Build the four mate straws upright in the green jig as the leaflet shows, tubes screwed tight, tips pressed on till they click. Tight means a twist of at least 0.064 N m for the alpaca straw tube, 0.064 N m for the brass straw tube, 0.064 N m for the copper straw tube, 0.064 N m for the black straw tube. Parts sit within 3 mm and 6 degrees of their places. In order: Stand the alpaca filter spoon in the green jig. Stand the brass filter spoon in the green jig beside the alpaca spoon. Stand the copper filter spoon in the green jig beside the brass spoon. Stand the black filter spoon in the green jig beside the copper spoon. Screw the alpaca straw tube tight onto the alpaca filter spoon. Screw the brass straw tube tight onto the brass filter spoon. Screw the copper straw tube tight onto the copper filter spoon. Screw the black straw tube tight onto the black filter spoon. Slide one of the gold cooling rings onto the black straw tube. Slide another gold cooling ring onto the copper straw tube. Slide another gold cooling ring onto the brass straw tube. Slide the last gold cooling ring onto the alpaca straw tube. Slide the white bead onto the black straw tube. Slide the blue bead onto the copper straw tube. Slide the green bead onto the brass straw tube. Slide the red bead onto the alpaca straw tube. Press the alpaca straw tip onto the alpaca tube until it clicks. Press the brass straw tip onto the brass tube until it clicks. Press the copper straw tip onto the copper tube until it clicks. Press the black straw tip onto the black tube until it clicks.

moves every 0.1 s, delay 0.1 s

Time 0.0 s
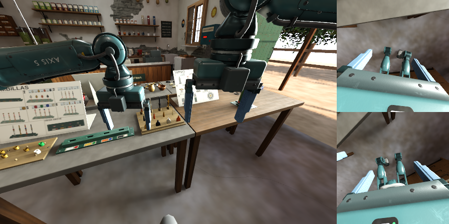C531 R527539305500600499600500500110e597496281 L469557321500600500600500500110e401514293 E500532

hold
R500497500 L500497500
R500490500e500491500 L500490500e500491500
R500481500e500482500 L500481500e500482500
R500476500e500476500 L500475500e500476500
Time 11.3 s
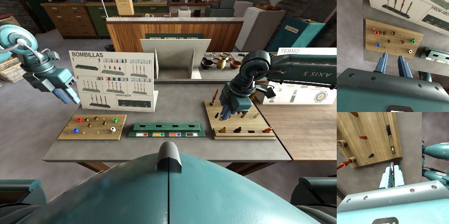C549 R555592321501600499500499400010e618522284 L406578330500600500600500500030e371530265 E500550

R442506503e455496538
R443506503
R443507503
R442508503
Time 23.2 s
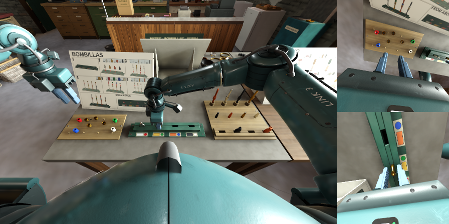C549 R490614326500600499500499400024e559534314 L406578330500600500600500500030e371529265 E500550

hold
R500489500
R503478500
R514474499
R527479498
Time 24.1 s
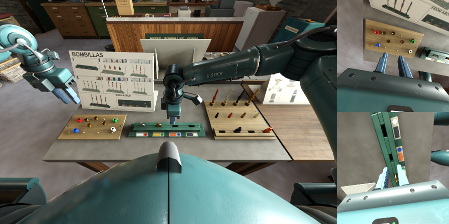C549 R508603325500600500499500400024e576525312 L406578330500600500600500500030e371529265 E500550

R556497497
R556498497
R557499497
R556500498e544499468
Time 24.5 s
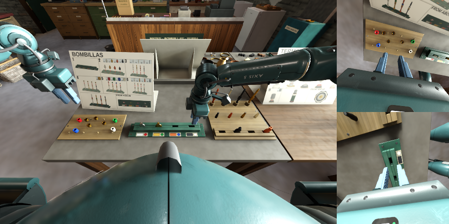C549 R532601323500600499500499400024e598524302 L406578330500600500600500500030e371529265 E500550

R556500498e541500465
R556501497e538503463
R557501497e535507461
R557502497e532507459
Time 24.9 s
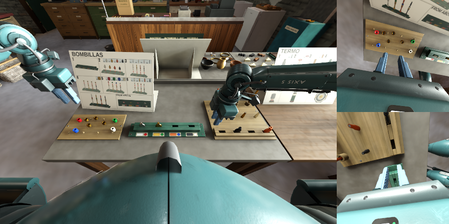C549 R555601322500600499500499400024e615525288 L406578330500600500600500500030e371529265 E500550

R556503497e528509459
R555502498e524508459
R556503498e519509462
R556503498e516510463
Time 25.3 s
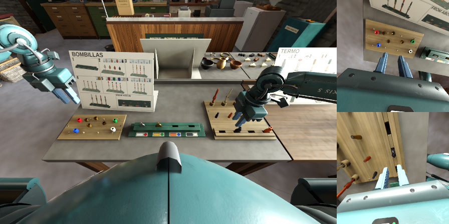C549 R578602321500600499500499400024e627528270 L406577330500600500600500500030e371529265 E500550

R556503497e513509465
R556503497
R554503497
R552503498
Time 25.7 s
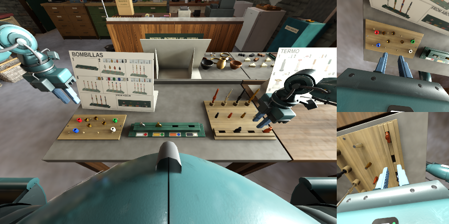C549 R601604320500600499500499400024e633532255 L406578330500600500600500500030e371529265 E500550

R543503498
R531502499
R516501499
hold
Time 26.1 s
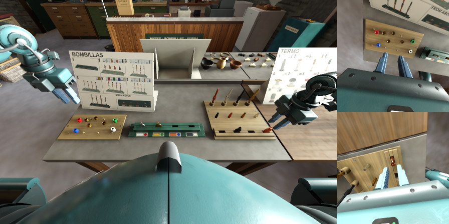C549 R617605319500600499500499400024e634535248 L406578330500600500600500500030e371529265 E500550

hold
hold
hold
R500505500
R500511500
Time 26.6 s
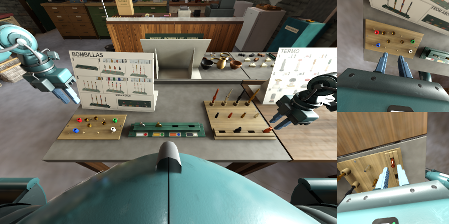C549 R618605319500600499500499400024e635535247 L406578330500600500600500500030e371529265 E500550

R501517500
R500520500
R500518500
R500514500
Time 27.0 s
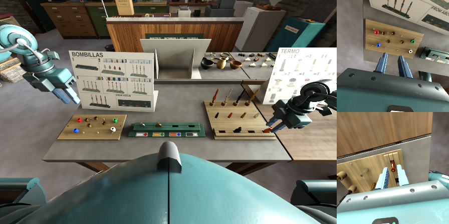C549 R618611319500600499500499400024e634536249 L406578330500600500600500500030e371529265 E500550

R500508500
hold
R500500500
hold
R500500500500500500482
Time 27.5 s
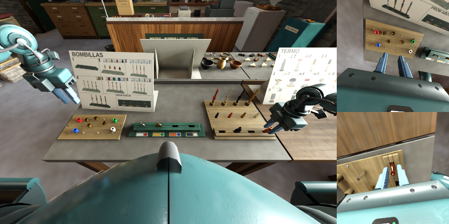C549 R618615319500600499500499400024e634536250 L406578330500600500600500500030e371529265 E500550

R500500500
hold
hold
hold
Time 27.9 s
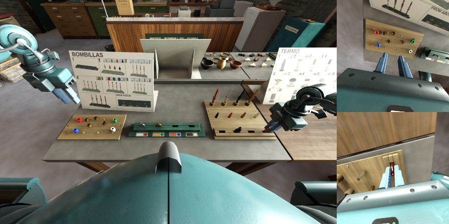C549 R618615319500600499499499400010e634536250 L406578330500600500600500500030e371529265 E500550

hold
R500487500
R499474500
R491468500
R481470501
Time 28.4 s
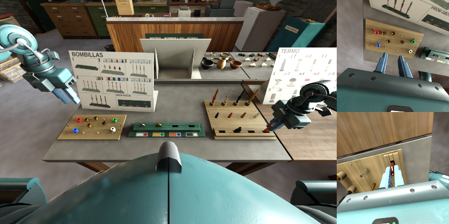C549 R618610319500600499500499400010e634536248 L406578330500600500600500500030e371529265 E500550

R467476502
R455482503e495490518
R448489503
R446493503
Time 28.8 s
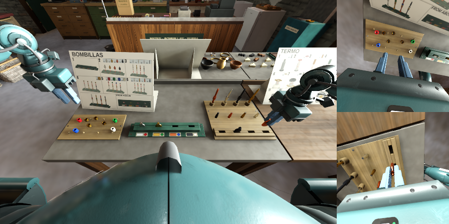C549 R605599319500600499500499400010e634533251 L406578330500600500600500500030e371529265 E500550

R446497503
R446499503
R446501503e483488538
R446502503e479487540
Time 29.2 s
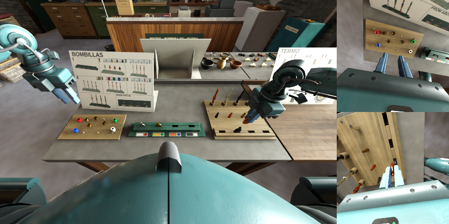C549 R583597321501600499499499400010e630529264 L406578330500600500600500500030e371529265 E500550

R446503503
R446504504
R446505504
R446506504
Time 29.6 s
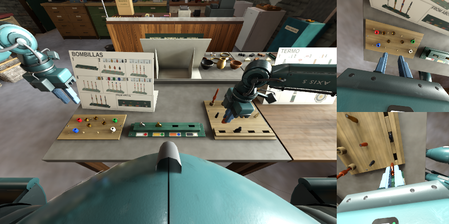C549 R561599322501600499499499400010e620525282 L406578330500600500600500500030e371529265 E500550

R446506503e463498537
R446506503e459497535
R447507503e457500532
R446508503e456503529
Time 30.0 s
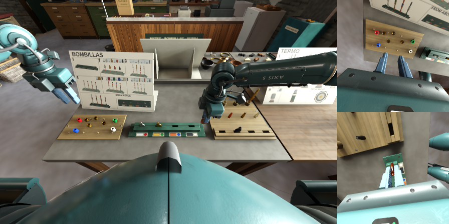C549 R538601324501600499499499400010e605524297 L406578330500600500600500500030e371529265 E500550

R447508503e456505525
R451507503e458505520
R460506502
R472504502
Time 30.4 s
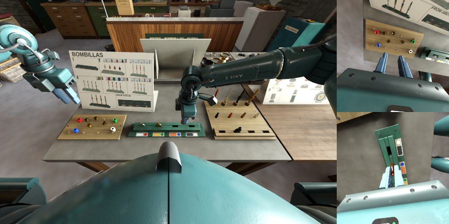C549 R519604325501600499499499400010e586526308 L406578330500600500600500500030e371529265 E500550

R486503501
hold
hold
hold
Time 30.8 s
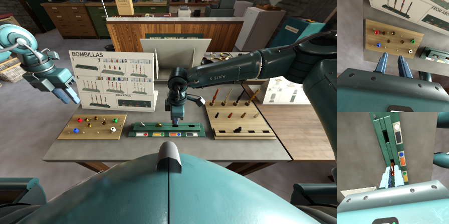C549 R509606326500600499499499400010e579527311 L406578330500600500600500500030e371529265 E500550

hold
R501503500
R501506500
R501510500
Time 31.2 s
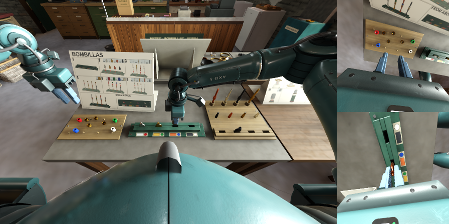C549 R509607326500600499500499400010e579527311 L406578330500600500600500500030e371529265 E500550

R501513500
R500514500
R500513500
R500511500
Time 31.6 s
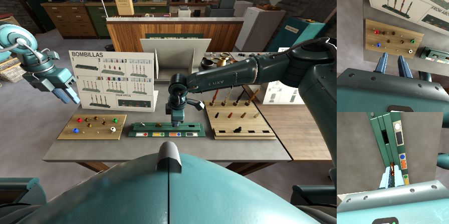C549 R509612326500600499500499400010e578530311 L406578330500600500600500500030e371529265 E500550

R501509500
R500506500
hold
hold
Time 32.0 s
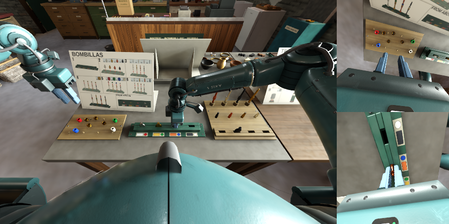C549 R509615326500600499499499400010e578532312 L406578330500600500600500500030e371529265 E500550

R501500500500500500514
hold
hold
hold
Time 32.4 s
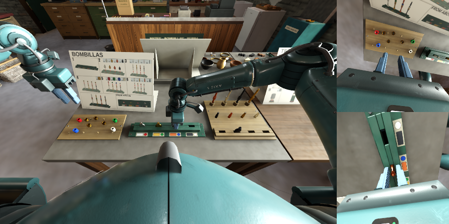C549 R510615325500600499499499400023e578532312 L406578330500600500600500500030e371529265 E500550

hold
hold
R500487500
R503475500
R515471499
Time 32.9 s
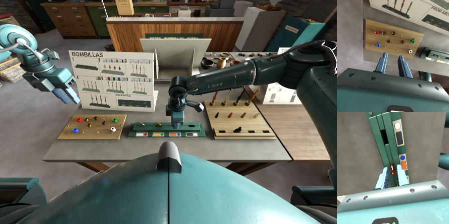C549 R510611326500600499499499400024e578531311 L406578330500600500600500500030e371529265 E500550

R530476497
R545483496e543487481
R553489495e546489476
R557495495
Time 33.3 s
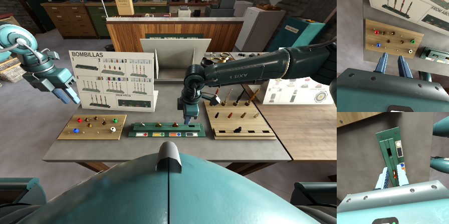C549 R521603325500600499499499400024e590525307 L406578330500600500600500500030e371529265 E500550

R558498495
R559501495
R558501495
R559503495
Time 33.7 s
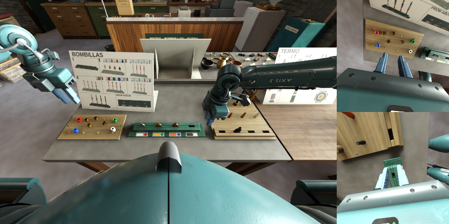C549 R548602322500600499499499400024e610524293 L406578330500600500600500500030e371529265 E500550

R559504495e535506456
R557505495e529505457
R554505496
R544505497
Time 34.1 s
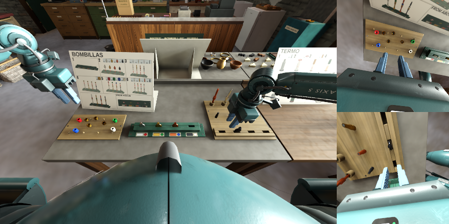C549 R571603320500600499500499400024e625527275 L406578330500600500600500500030e371529265 E500550

R532504497
R517502498
hold
hold
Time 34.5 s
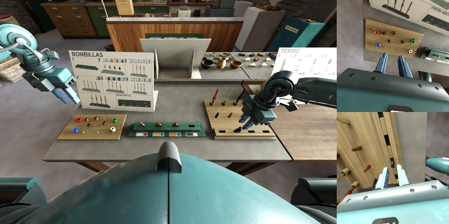C549 R583605319500600499499499400024e630530264 L406577330500600500600500500030e371529265 E500550

hold
hold
R500505501
R499511501
R499517500
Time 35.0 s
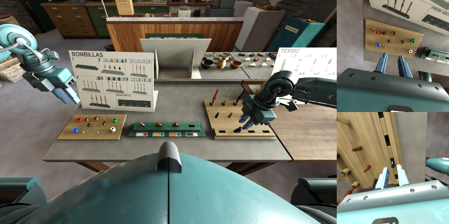C549 R583605319500600499499499400024e630530264 L406577330500600500600500500030e371529265 E500550

R500520500
R501518500
R500515500
R500508500
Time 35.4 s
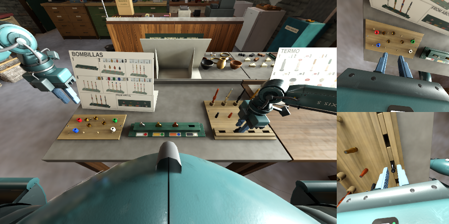C549 R583612319500600499499499400024e629532266 L406577330500600500600500500030e371529265 E500550

hold
hold
R500500500500500500483
hold
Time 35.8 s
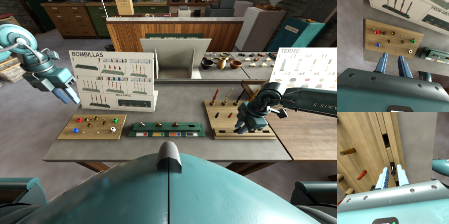C549 R583615319500600499499499400024e629533267 L406577330500600500600500500030e371529265 E500550

hold
hold
hold
hold
